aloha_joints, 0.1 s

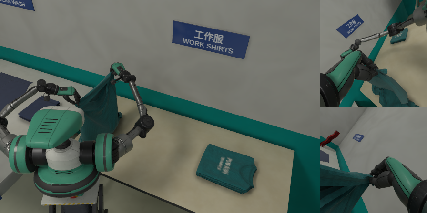R joints 81 42 -52 72 90 -31 -18, 723 -180 1262, 62 39 -68, 57 37 74, 0, tips 14 37 125, 22 52 126, 2 50 127, -13 48 122, -28 49 109. L joints 96 49 -59 115 113 -62 -7, 384 2 1260, 8 -33 -94, -20 92 -34, 0, tips 15 -39 125, 22 -51 126, 5 -49 125, -12 -47 122, -28 -49 110. Torso joints 302. Base. Camera -918 -414 2336, 76 -5 -65, -5 -100 2
[1.675, 0.857, -1.038, 2.008, 1.967, -1.074, -0.124, 0.00, 0.015, -0.039, 0.125, 0.022, -0.051, 0.126, 0.005, -0.049, 0.125, -0.012, -0.047, 0.122, -0.028, -0.049, 0.110, 1.419, 0.734, -0.908, 1.259, 1.566, -0.548, -0.312, 0.00, 0.014, 0.037, 0.125, 0.022, 0.052, 0.126, 0.002, 0.050, 0.127, -0.013, 0.048, 0.122, -0.028, 0.049, 0.109, 0.302, 0.000, 0.000, 0.000]

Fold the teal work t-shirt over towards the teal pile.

[1.608, 0.853, -1.075, 2.054, 1.919, -1.046, -0.157, 0.00, 0.021, -0.083, 0.099, 0.017, -0.024, 0.112, 0.006, -0.037, 0.118, -0.012, -0.047, 0.122, -0.028, -0.049, 0.110, 1.352, 0.751, -0.890, 1.264, 1.620, -0.578, -0.401, 0.00, 0.021, 0.080, 0.099, 0.018, 0.027, 0.113, 0.006, 0.035, 0.118, -0.013, 0.047, 0.122, -0.028, 0.049, 0.109, 0.302, 0.000, 0.000, 0.000]
